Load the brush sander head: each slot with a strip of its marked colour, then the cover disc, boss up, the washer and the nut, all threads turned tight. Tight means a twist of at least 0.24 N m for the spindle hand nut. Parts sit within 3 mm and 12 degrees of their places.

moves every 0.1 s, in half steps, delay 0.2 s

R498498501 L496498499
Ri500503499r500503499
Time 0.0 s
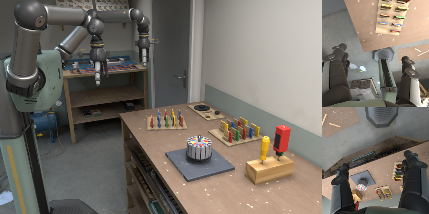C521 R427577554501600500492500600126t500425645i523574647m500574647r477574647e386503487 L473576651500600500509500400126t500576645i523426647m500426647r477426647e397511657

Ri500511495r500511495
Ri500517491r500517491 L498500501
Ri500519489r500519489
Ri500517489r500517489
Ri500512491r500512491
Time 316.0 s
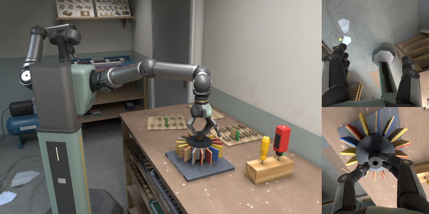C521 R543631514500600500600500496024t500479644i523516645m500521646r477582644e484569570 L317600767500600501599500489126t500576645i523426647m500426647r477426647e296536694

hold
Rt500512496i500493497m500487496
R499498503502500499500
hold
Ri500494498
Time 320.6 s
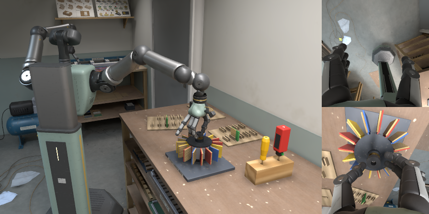C521 R542631517500600500420500440044t500468645i523529646m500529647r477603629e475553572 L317600767500600501599500489126t500576645i523426647m500426647r477426647e296536694

Rt500510500i500491500m500490500
Rt500507500i500495500m500495500
Rt500501500i500495500m500494500
Rt500501499i500499500m500499499
Rt500507498i500497499m500496499r500498502
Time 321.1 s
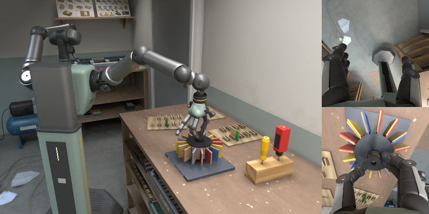C521 R542631517500600500420500440028t500474645i523521646m500520647r477603629e475553572 L317601767500600501599500489126t500576645i523426647m500426647r477426647e296536694

Rt500514496i500492498m500491497r500495504
Rt500515495i500491497m500491497r500494505
Rt500515495i500492498m500490497r500494505
R495498497500510500500t500515494i500494498m500489496r500494505
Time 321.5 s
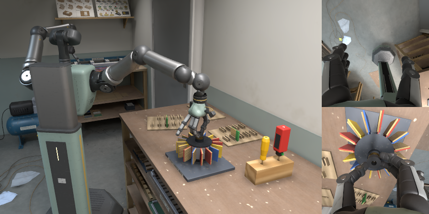C521 R542631517500600500420500440024t500477645i523516645m500518646r477598633e475553572 L317600767500600501599500489126t500576645i523426647m500426647r477426647e296536694

R497498499500530500500t500517494i500493498m500487496r500494505
R497498499500554500500t500518493i500492497m500486495r500493505
R499498498498578501500r500493504
R499498498498594501500t500518494m500487496r500493504
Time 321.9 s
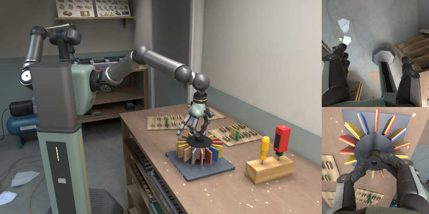C521 R542631517500600500409500458023t500477644i523515645m500518646r477592638e475552572 L317600767500600501599500489126t500576645i523426647m500426647r477426647e296536694

R501498497500604500500t500517494i500494498m500488496r500493504
R501498496500608500500r500493504
R501498496501608502500r500494503
R498498494501610502500t500516494
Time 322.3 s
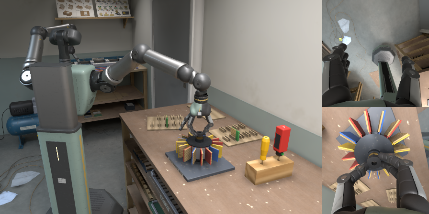C521 R544631518501600500408501539023t500477644i523515645m500518646r477583643e474551572 L317600767500600501599500489126t500576645i523426647m500426647r477426647e296536694

R498498494499608503500t500516495i500495498m500489496r500497501
R496498493499610503500r500497501
R496498493501610502500
R493498492501610502500
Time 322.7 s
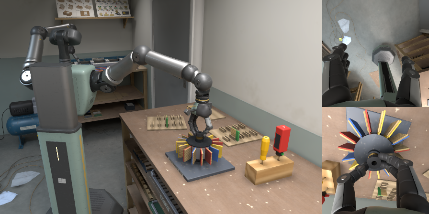C521 R545631517500600500453500589023t500477645i523515645m500518646r477579645e475553571 L317600767500600501599500489126t500576645i523426647m500426647r477426647e296536694

R491498492501610502500
R492498494501610502500t500515495
R490498495501610502500t500514495
R489498497501610502500m500487496
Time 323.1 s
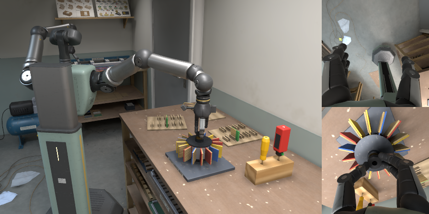C521 R545631515501600500531500595023t500478644i523516645m500519646r477578645e478558570 L317600767500600501599500489126t500576645i523426647m500426647r477426647e295536694

R489498497501608502500
R489498499501606504500
R490498501501602502500
R492498501501592502500t500511496
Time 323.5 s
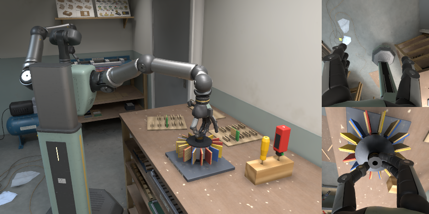C521 R544631514500600500589500545023t500479644i523517645m500520646r477578645e482565570 L317600767500600501599500489126t500576645i523426647m500426647r477426647e296536694

R492498503501572502500e511516503
R495498504501548502500e503502501
R495498504500524500500
hold
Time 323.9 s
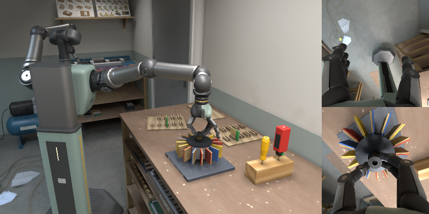C521 R543631513500600500600500491023t500479644i523517645m500520646r477578645e484569570 L317600767500600501599500489126t500576645i523426647m500426647r477426647e295536695

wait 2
Rt500506498i500496499m500492498
Rt500501500i500499500m500499500
Rt500499500i500501500m500501500
hold
R499500503t500499500i500501500m500501500
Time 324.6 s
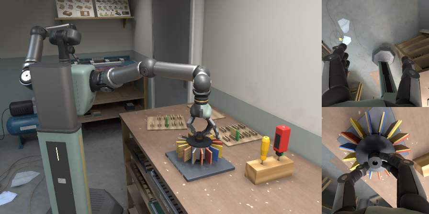C521 R543631514501600499599499489026t500478645i523518646m500521647r477578645e484568570 L317600767500600501599500489126t500576645i523426647m500426647r477426647e296536694

Ri500501500
Rt500496500i500504500m500503500
Rt500491499i500509500m500508499r500512494
Rt500490500i500509501m500509499r500514492
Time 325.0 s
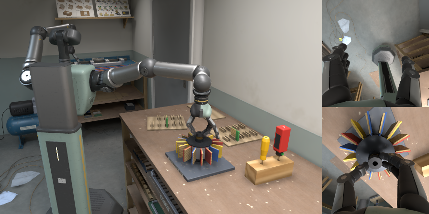C521 R543631514500600499599500489030t500476645i523519646m500523647r477578645e484569570 L317600767500600501599500489126t500576645i523426647m500426647r477426647e296536694

Rt500494500i500507501m500505500r500517490
Rt500498500i500504501r500515490
Rr500511492
R497498499502490499500m500499500r500507494
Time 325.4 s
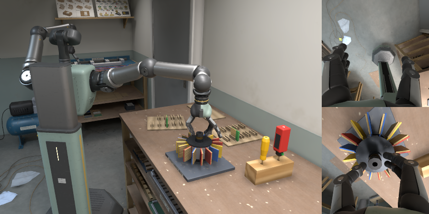C521 R543631514500600499599500490045t500468645i523528646m500530646r477593637e484569571 L317600767500600501599500489126t500576645i523426647m500426647r477426647e296536694

R497498499502468499500i500501500
R499498498500442500500r500504496
R500498500499420498500r500504496
R501498502499404498500r500504496
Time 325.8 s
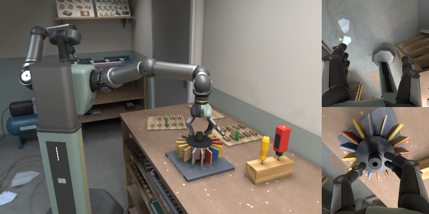C521 R543631514500600500600500506044t500468645i523529647m500530647r477599633e483566570 L317600767500600501599500489126t500576645i523426647m500426647r477426647e296536694

R501498502499394498500
R501498502499392498500
R499498503501390497500
R499498504502392499500r500504496
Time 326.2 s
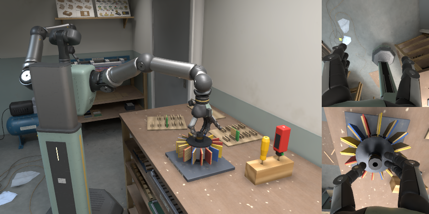C521 R544631515500600499563500578044t500468645i523529647m500530647r477598633e479559570 L317600767500600501599500489126t500576645i523426647m500426647r477426647e296536694

R497498503499390498500
R497500503499388498500
R495498504501390497500
R494498502501392497500r500504496
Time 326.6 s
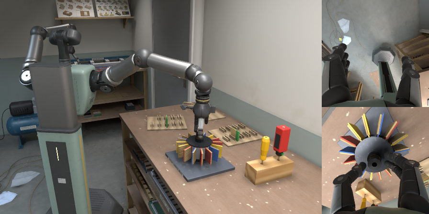C521 R544631516500600500496500600044t500468645i523529647m500530647r477598633e476554571 L317600767500600501599500489126t500576645i523426647m500426647r477426647e296536694

R494498502501390497500
R492498501500390500500
R494498500499390498500r500506494
R494498500501392497500
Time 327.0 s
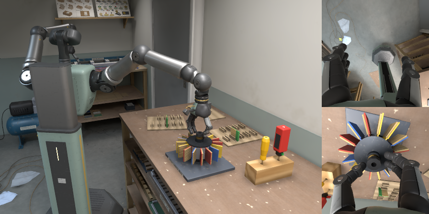C521 R543631517500600500418500557044t500468645i523529647m500530647r477598633e475552572 L317600767500600501599500489126t500576645i523426647m500426647r477426647e296536694

R491498499502392499500
R492498494502390499500r500504496
R492500494501390497500
R492500496501392497500
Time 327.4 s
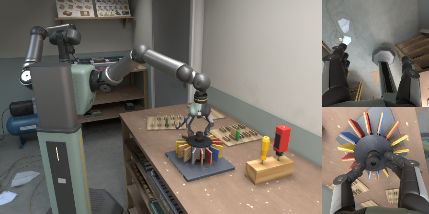C521 R542631517500600500401500489044t500468645i523529647m500530647r477599632e475552573 L317600767500600501599500489126t500576645i523426647m500426647r477426647e296536694

R494498496501398497500
R496498495502410499500
R496498495500426500500r500504496
R497498497499450498500
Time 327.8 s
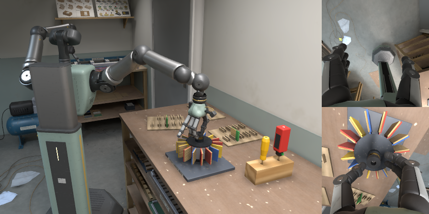C521 R541631516500600500444500417044t500468645i523529647m500530647r477598633e475553572 L317600767500600501599500489126t500576645i523426647m500426647r477426647e296536694

R497498497500476500500
R497498497500494500500
Rr500504496
hold
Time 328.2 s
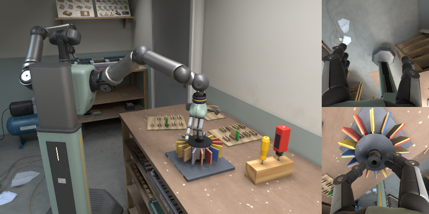C521 R541631516500600500465500406044t500468645i523529647m500530647r477598633e475553572 L317600767500600501599500489126t500576645i523426647m500426647r477426647e296536694

Rt500503500i500497500m500497500
Rt500506500i500493500m500493500
Rt500509500i500490500m500490500
Rt500510500i500495500m500495500
Rt500504500i500495500m500495500
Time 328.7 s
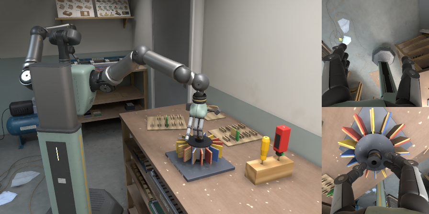C521 R541631516500600500464500407031t500474645i523523647m500523647r477598633e475553572 L317600767500600501599500489126t500576645i523426647m500426647r477426647e296536694

Rt500501500i500499500m500498500
Rt500507497i500494498m500493498r500503498
Rt500514495i500489496m500489496r500499501
R497500499500510500500t500510497i500493498m500493498r500495504
R497498499500532500500t500510497i500496499m500493498r500493506
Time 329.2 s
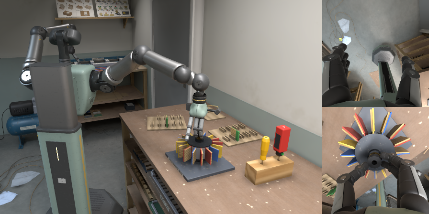C521 R541631516500600500464500407025t500476644i523518646m500519646r477599633e475553572 L317600767500600501599500489126t500576645i523426647m500426647r477426647e296536694

R500498500500556500500t500511496i500496498m500492497r500493505
R501498502500578500500t500513496i500494498m500491497r500495504
R501498502500596500500t500514495i500493498m500489496
R502498499500604500500t500515494
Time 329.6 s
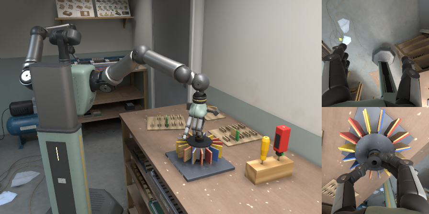C521 R542631517500600500432500426024t500477644i523516645m500518646r477589640e475551573 L317601767500600501599500489126t500576645i523426647m500426647r477426647e296536694

R502498499501608502500t500517494i500491497m500487496
R503498497501610502500r500499500
R503498495499612503500m500488496
R501498496498608501500t500516494i500492497r500498501
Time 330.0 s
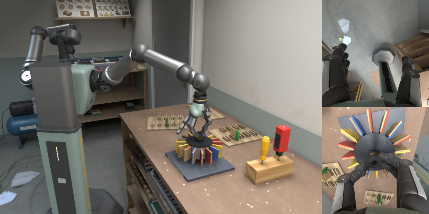C521 R543631518500600500401500486023t500477644i523515645m500518646r477589640e474551572 L317601767500600501599500489126t500576645i523426647m500426647r477426647e295536694

R500498494498612501500t500515495i500493498r500495503
R499498492501612502500m500489496r500494503
R497498491501610502500
R495498491501610502500
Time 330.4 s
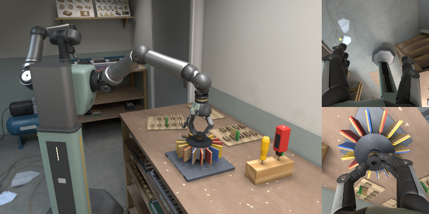C521 R545631517500600500428500570023t500477644i523515645m500518646r477585642e475554571 L317600767500600501599500489126t500576645i523426647m500426647r477426647e295536694

R495498491501612502500t500514495r500496502
R493498492501610502500
R491498492501608502500
R489500493501604502500
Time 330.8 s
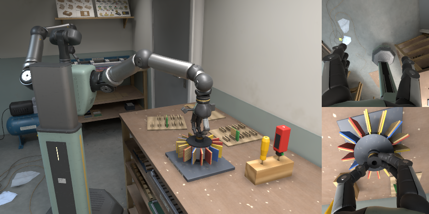C521 R545631516501600500491500600023t500478644i523515645m500518646r477581644e479559570 L317600767500600501599500489126t500576645i523426647m500426647r477426647e295536694

R490498495501594502500e528544503
R491498497501574502500e525538504
R491500499501550502500
R492498501501524502500
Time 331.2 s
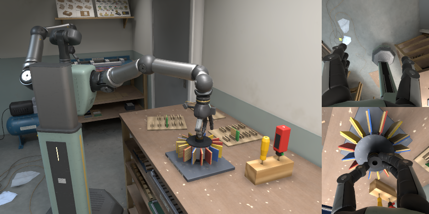C521 R545631514501600500563500578024t500478644i523516646m500519646r477579645e483567570 L317600767500600501599500489126t500576645i523426647m500426647r477426647e295536695

Rt500512496m500488496r500499500
hold
hold
R492498503500518500500
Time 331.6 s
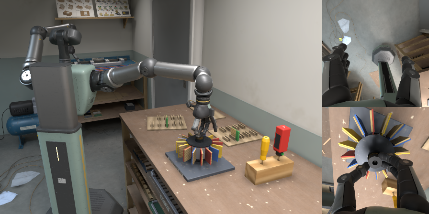C521 R545631514500600500571500571024t500479644i523516646m500520646r477577645e484568571 L317600767500600501599500489126t500576645i523426647m500426647r477426647e295536695

R492500501500536500500
R492500501501554502500e504510501
R492498501501566502500e499502498
R492498501501570502500e500500500
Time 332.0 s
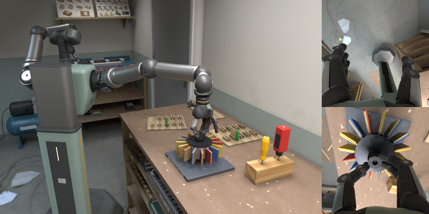C521 R544631514500600500585500553024t500479644i523516646m500520646r477578645e485569571 L317600767500600501599500489126t500576645i523426647m500426647r477426647e295536694

R492500501501568502500e499500498
R492500503500560500500
R494498502500554500500e502504499
R494500502503546501500
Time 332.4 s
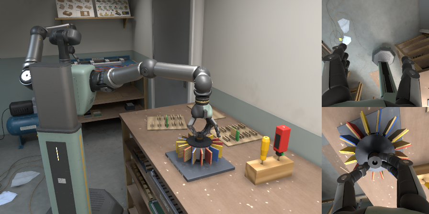C521 R543631513500600499600500506023t500479644i523516646m500520646r477578645e484569570 L317600767500600501599500489126t500576645i523426647m500426647r477426647e295536694

R494500502503540501500e503504501
R497500503500536500500t500511497i500492497
R497498503500532500500e498496501
R496500501500528500500
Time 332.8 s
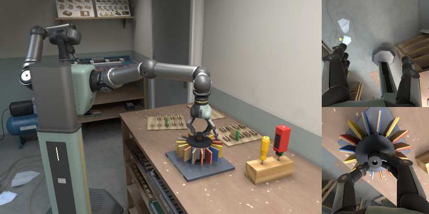C521 R543631513500600500596500472024t500478644i523516645m500519646r477578645e484570570 L317600767500600501599500489126t500576645i523426647m500426647r477426647e295536695

R496500501500524500500
R499500503500514500500t500511496m500489497
Rt500510496i500493497
Rm500490497
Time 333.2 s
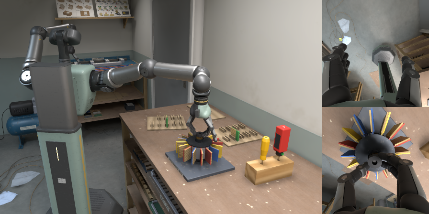C521 R542631513500600499591499460024t500478645i523516645m500519646r477578645e484570570 L317600767500600501599500489126t500576645i523426647m500426647r477426647e296536694

Rt500510497
R498500501502504499500
R498498501502516499500e500500500
R496500501500526500500e498494501
R496500501500532500500
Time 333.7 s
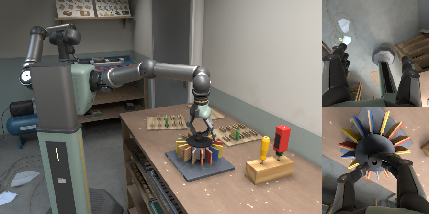C521 R542631513500600500589500455024t500478645i523515645m500519646r477578645e484570570 L317600767500600501599500489126t500576645i523426647m500426647r477426647e296536694

R497500503503534501500e500500500
R497500503503534501500
R497500503500532500500e500500500
R498500501500522500500
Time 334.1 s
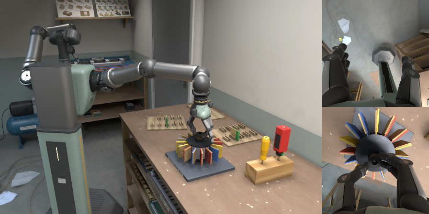C521 R542631514500600500576500435024t500478645i523515645m500519646r477578645e484569570 L317600767500600501599500489126t500576645i523426647m500426647r477426647e295536694

hold
hold
R499500503500514500500
R499500504500528500500e500500500
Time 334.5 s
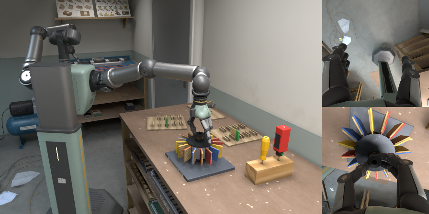C521 R541631513500600500569500428024t500478645i523515645m500519646r477578645e484569570 L317600767500600501599500489126t500576645i523426647m500426647r477426647e296536694

R499500504500536500500e497496499
R499500504500536500500
R499500504500536500500
R499500503500534500500
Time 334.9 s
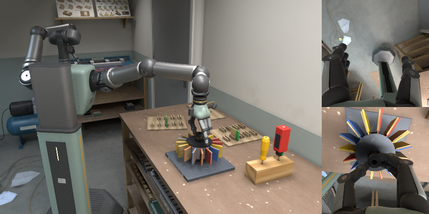C521 R541631514500600500552500415024t500478645i523515645m500519646r477578645e484569570 L317600767500600501599500489126t500576645i523426647m500426647r477426647e296536694

R498500501502522499500
Rt500511496i500496499m500489497
hold
R497498499500500500500
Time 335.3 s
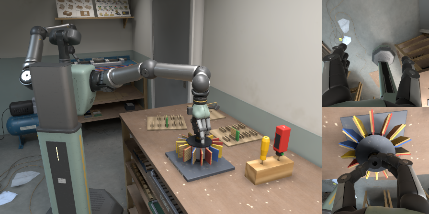C521 R541631515500600500538500408025t500478645i523514644m500520646r477578645e485570570 L317600767500600501599500489126t500576645i523426647m500426647r477426647e295536694

Rt500508497i500498499m500491497
Rt500503499i500499499m500497499
Rt500499500i500501500m500501500
hold
Rt500499500i500501500
Rt500499500i500501500m500501500
Rt500497500i500504500m500503500
Rt500493500i500511501m500507500r500508496
Rt500489500i500518501m500510500r500516491
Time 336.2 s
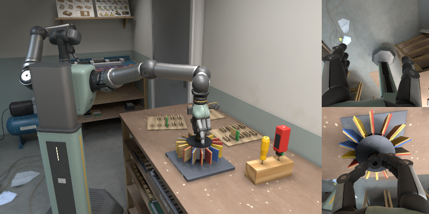C521 R541631515500600500538500408029t500475645i523515645m500522647r477578645e485570570 L317600767500600501599500489126t500576645i523426647m500426647r477426647e295536694

Rt500488500i500519501m500511500r500517490
Rt500492500i500512501r500516490
Ri500505501r500511492
Rr500507494
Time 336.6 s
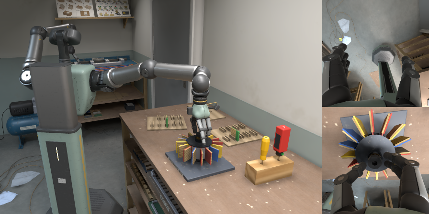C521 R541631515500600500538500407049t500466645i523533646m500532647r477592637e485570570 L317600767500600501599500489126t500576645i523426647m500426647r477426647e295536694

Rr500504496
hold
R497496499
R497492499
